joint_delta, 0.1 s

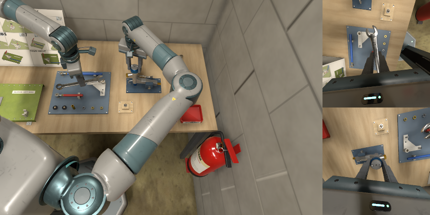R joints 93 16 -91 84 -88 90 -124, 656 -30 160, 0 0 -100, -21 98 0, 43. L joints 99 36 -94 130 97 -86 -131, 449 127 182, 0 0 -100, -70 -71 0, 17. Torso joints 727. Base. Camera 104 -372 993, 45 13 -88, 46 -88 10

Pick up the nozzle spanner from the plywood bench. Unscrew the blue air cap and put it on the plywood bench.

R500500505500500504305490 L500500500501500500500483 B500500500
